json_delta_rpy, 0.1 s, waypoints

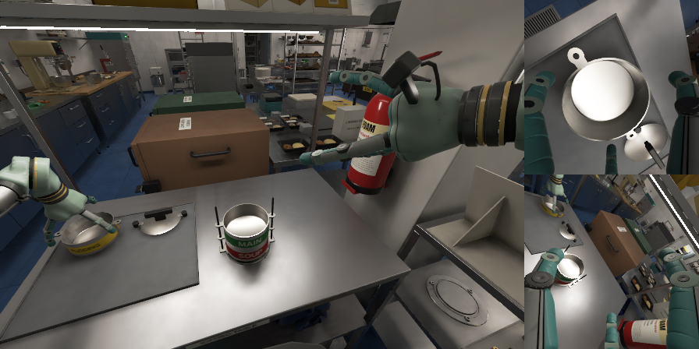R 397 -200 451, 82 44 -36, 55 -79 27, 142, tips 0 -82 147, 71 41 147, -71 41 147. L 669 449 80, 24 2 -97, 96 11 24, 142, tips 0 91 141, 79 -45 141, -78 -45 141. Base. Camera 113 -17 570, 82 -16 -55, -19 -98 0

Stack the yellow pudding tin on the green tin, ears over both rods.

{"right": {"position": {"x": 0.4, "y": -0.9, "z": -0.3}, "rotation": {"roll": 0.0, "pitch": -0.1, "yaw": 0.0}}, "left": {"position": {"x": 1.1, "y": 0.4, "z": -38.1}, "rotation": {"roll": 0.0, "pitch": -0.1, "yaw": -0.4}, "thumb": {"thumb_x": 0.0, "thumb_y": 1.2, "thumb_z": -0.4}, "index": {"index_x": 0.0, "index_y": -0.1, "index_z": -0.1}, "middle": {"middle_x": -0.9, "middle_y": 0.3, "middle_z": 0.1}}, "base": {"forward": 0.1, "left": -0.1, "turn_left": 0.0}}
